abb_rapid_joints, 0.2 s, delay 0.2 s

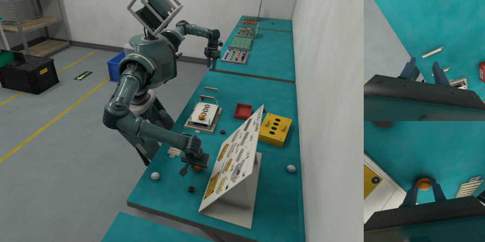R joints 77 80 -96 91 -65 67 -87, 407 -405 19, 2 44 -90, -100 3 -1, 35. L joints 82 100 -74 135 -83 94 -93, 273 378 149, 0 -1 -100, 78 -63 1, 44. Torso joints 346. Base. Camera 588 -1199 826, -25 78 -57, 95 32 2
T_ROB_R: MoveAbsJ [77.0,80.3,-95.9,90.9,-65.2,67.2,-86.9], vmax, fine, tool0;
T_ROB_R: g_MoveTo 34.7;
T_ROB_L: MoveAbsJ [82.1,99.8,-74.5,135.0,-83.2,94.0,-93.1], vmax, fine, tool0;
T_ROB_L: g_MoveTo 44.3;
Set_torso [346.1];
Set_base [0.0,0.0,0.0];

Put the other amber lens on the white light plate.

T_ROB_R: MoveAbsJ [77.9,80.9,-95.2,91.6,-65.4,68.5,-86.1], vmax, fine, tool0;
T_ROB_R: g_MoveTo 0.4;
Set_base [0.1,0.0,0.0];
